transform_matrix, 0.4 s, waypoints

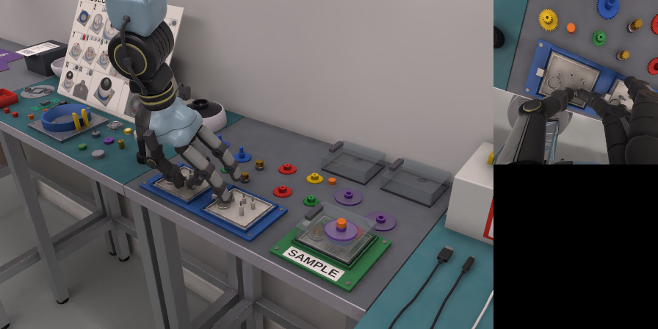R 414 -299 837, 16 -8 -98, -8 -99 7, 3, tips 0 -14 176, 30 95 176, 0 11 178, -30 95 176. Camera -315 -661 1348, 81 26 -52, 28 -96 -5
matrix: 0.984 -0.076 0.162 0.414 -0.063 -0.995 -0.079 -0.299 0.167 0.068 -0.984 0.837; gripper: 0.003; thumb: 0.000 -0.014 0.176; index: 0.030 0.095 0.176; middle: 0.000 0.011 0.178; ring: -0.030 0.095 0.176

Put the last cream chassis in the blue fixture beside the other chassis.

matrix: 0.984 -0.076 0.162 0.414 -0.063 -0.995 -0.079 -0.299 0.167 0.068 -0.984 0.839; gripper: 0.005; thumb: 0.000 -0.015 0.176; index: 0.030 0.096 0.176; middle: 0.000 0.012 0.178; ring: -0.030 0.096 0.176
